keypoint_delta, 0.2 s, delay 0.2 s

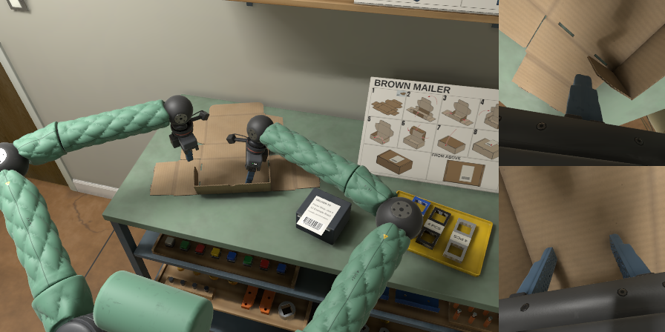R -84 1157 1062, -25 97 0, -1 0 100, 71. L -274 1058 1055, -1 100 4, 46 4 -89, 0. Base. Camera 2100, -5 73 69, 100 7 0

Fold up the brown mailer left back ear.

R499511499500499495500500504 L467521557506500491490500491 B500500500
